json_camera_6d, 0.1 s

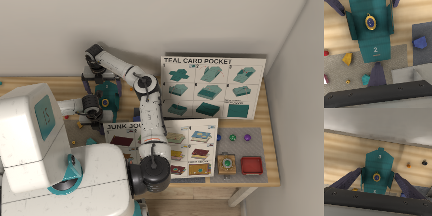R -261 -68 1489, 1 56 83, 100 0 -1, 128. L -261 105 1437, 1 45 89, 100 0 -1, 0. Base. Camera 2151, -1 -43 -90
{"right": {"position": [-0.261, -0.068, 1.489], "rotation": [0.001, -0.827, 0.563, 1.000, -0.003, -0.006], "gripper": 0.128}, "left": {"position": [-0.261, 0.105, 1.437], "rotation": [0.003, -0.891, 0.455, 1.000, -0.004, -0.014], "gripper": 0.000}, "base": [0.000, 0.000, 0.000]}

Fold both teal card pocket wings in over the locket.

{"right": {"position": [-0.261, -0.068, 1.490], "rotation": [0.001, -0.827, 0.562, 1.000, -0.003, -0.006], "gripper": 0.128}, "left": {"position": [-0.261, 0.105, 1.438], "rotation": [0.003, -0.890, 0.456, 1.000, -0.004, -0.015], "gripper": 0.000}, "base": [0.000, 0.000, 0.000]}
